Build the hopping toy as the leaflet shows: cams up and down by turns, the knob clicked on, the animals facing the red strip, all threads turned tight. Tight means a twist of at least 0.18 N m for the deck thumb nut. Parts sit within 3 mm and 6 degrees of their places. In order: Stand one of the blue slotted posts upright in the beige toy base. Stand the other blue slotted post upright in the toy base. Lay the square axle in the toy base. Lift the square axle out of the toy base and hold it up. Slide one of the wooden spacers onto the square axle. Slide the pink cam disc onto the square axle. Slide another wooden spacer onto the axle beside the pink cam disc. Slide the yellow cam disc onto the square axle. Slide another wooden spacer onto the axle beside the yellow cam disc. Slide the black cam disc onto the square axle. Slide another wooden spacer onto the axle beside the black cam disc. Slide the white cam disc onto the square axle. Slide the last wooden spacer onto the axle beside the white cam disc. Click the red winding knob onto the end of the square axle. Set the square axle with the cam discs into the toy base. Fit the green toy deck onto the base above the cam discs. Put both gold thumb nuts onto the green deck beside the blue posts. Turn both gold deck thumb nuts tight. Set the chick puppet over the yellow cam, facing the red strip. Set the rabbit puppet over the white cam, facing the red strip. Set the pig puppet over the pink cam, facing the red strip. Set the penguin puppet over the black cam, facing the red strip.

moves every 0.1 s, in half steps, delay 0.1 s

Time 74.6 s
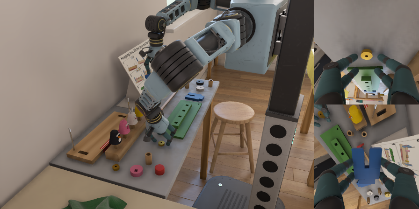C528 R495608526500600500433500574053t519466630i519535631m481535631r481466631e549533576 L500651463523591536412503547042t519532631i519473631m481473631r481527631e509550391

L502494500t500501500
L502482500t500500501
L502458501t500498500
R504498499498498500500 L500434502500494498500t500494500i500505500m500505500r500495500
R502500485493496504500 L489416507500468484500
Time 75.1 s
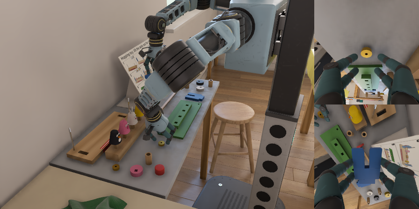C528 R495608526501600500433500574053t519466630i519535631m481535631r481466631e549533576 L499648463523591535412504548042t519532632i519473631m481473631r481527631e510550389

R499504465484490510500 L475406515501438465500t500494500i500505500m500505500r500495500
R494510434471482518500 L462404522501414446500t500494500i500503500
R489516406461474524500 L453402526500400434500t500497499i500503499m500503499r500497499
R485520390454470532500 L451402527499396424500t500494499i500509498m500509498r500491498
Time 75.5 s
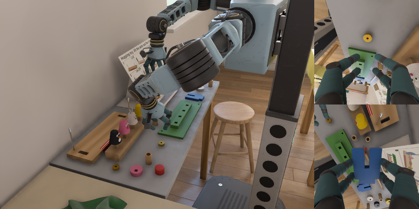C528 R494609520496600492429503570053t519466630i519535631m481535631r481466631e549535576 L496633465526586543404519519030t519524631i519478631m481478631r481521631e517548385

R485520382453470535500 L450400523498398418500t500498500i500501500m500500501r500500501
R484518380452470539500 L451402519495404415500m500498501r500502501
R483514385454472540500t500535489i500445467m500445468 L454404514495412415500i500496501
R486508404463476534500 L463422509496430427500
